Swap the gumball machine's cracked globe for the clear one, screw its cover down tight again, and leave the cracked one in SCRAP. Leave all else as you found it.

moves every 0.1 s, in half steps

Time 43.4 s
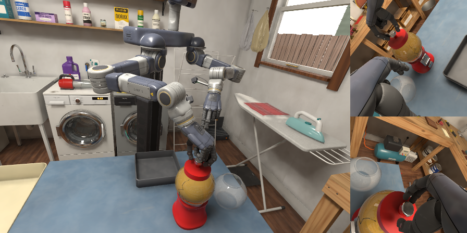C526 R531596369500600500588500453036t515522624i524572626m506572625r490541565l478540558e434547419 L545592431500600500524500597096t515512623i523394624m506394625r490460567l479461559e595549523

R499500503502578499500
R499500503502578499500
R500500504500578500500l501499501
R498500504500586500500
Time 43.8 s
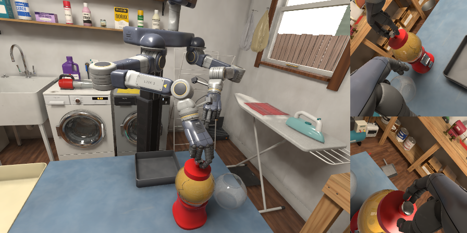C526 R531596369500600500554500416035t515522624i524572626m506572625r490540566l478539559e436543417 L545592431500600500524500597096t515512623i523394624m506394625r490460567l479461559e595549523

R499500503500596500500
R500500504500604500500e618502453
R499500503500608500500
R498500504501610502500e641508468
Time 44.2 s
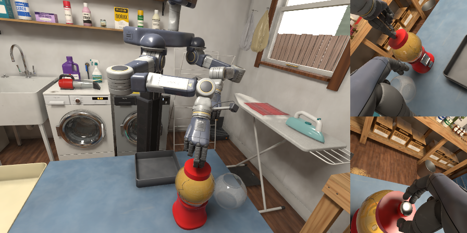C526 R531596369501600500470500404035t515522624i524572626m506572625r490540566l479539560e453544410 L545592431500600500524500597096t515512623i523394624m506394625r490460567l479461559e595549523

R497502506501610502500
R498502508501610502500e644508490
R497506511503610501500e636482496
R498502508503590501500e612464503
